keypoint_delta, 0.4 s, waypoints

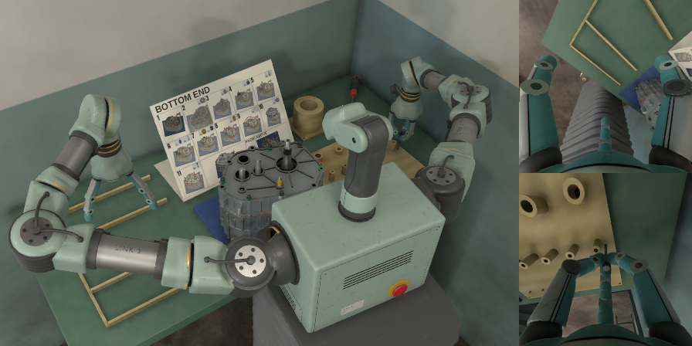R 454 1228 1419, 0 100 0, 98 0 -17, 2, tips 0 -8 148, 9 5 148, -8 5 148. L -314 983 917, 0 100 0, -24 0 97, 142, tips 0 82 146, 71 -41 147, -71 -41 147. Base. Camera 1295, 0 70 71, 100 0 0

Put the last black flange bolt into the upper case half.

R499491500505500500497500501t500508495i489493492m511493492 L499500500501500500501501500t500500500i500500500m501501500 B500500500
